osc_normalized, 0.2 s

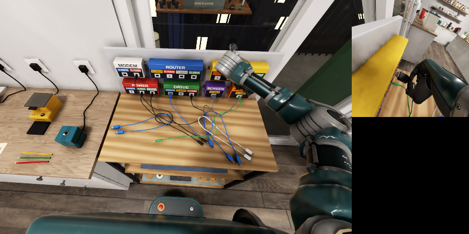R 612 -294 166, 26 -14 -96, -13 -99 11, 0, tips 17 37 107, 19 52 109, 7 46 62, -10 43 55, -22 42 51. Base. Head 3 57. Camera 124 0 666, 54 3 -84, 5 -100 0

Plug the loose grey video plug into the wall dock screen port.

[0.000, 0.000, 0.000, 0.000, 0.000, 0.000, 0.99, 0.000, 0.000, 0.000, 0.000, 0.000, 0.000, 0.000, 0.000, 0.000, 0.000, 0.000, 0.000, 0.000, 0.000, 0.000, 0.000, 0.000, 0.000, 0.000, 0.000]
